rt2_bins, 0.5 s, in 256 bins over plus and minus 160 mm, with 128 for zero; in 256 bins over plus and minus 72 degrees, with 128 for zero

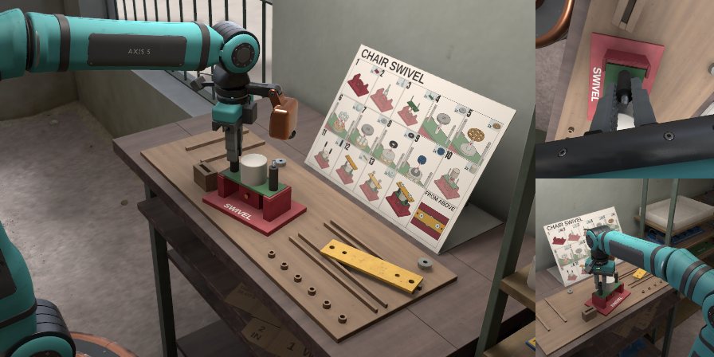R 512 -89 120, 0 0 -100, 87 49 0, 17. Camera -212 -989 757, 57 63 -52, 74 -67 0

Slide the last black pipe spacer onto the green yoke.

0 127 128 128 128 128 128 191
